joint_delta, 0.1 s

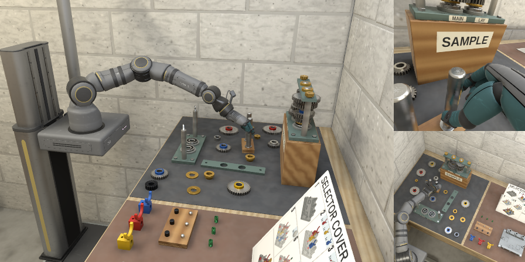R joints -39 71 -55 63 56 22 48, 732 105 915, 43 38 -82, 67 -75 0, 20, tips 13 16 104, 13 62 105, 5 36 62. Torso joints 555. Base. Camera 778 -1159 1478, -19 89 -41, 98 20 0

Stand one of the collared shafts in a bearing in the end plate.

R500501501499501499500498t500502500i500497500m500500499
